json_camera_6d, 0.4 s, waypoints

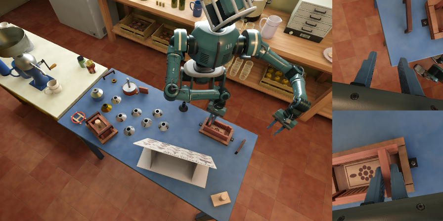R 287 68 1208, -21 78 59, -86 -43 26, 11. L 611 113 1086, -33 68 66, -57 -70 44, 36. Base. Camera 1152, 0 -53 -85
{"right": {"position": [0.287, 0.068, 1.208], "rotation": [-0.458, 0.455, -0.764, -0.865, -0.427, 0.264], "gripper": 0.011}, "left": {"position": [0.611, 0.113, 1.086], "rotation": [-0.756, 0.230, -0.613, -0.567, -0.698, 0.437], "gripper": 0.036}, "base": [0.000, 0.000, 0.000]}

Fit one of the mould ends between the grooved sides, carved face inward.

{"right": {"position": [0.287, 0.073, 1.217], "rotation": [-0.460, 0.456, -0.762, -0.865, -0.424, 0.268], "gripper": 0.007}, "left": {"position": [0.611, 0.113, 1.086], "rotation": [-0.756, 0.230, -0.613, -0.567, -0.698, 0.437], "gripper": 0.036}, "base": [0.000, 0.000, 0.000]}
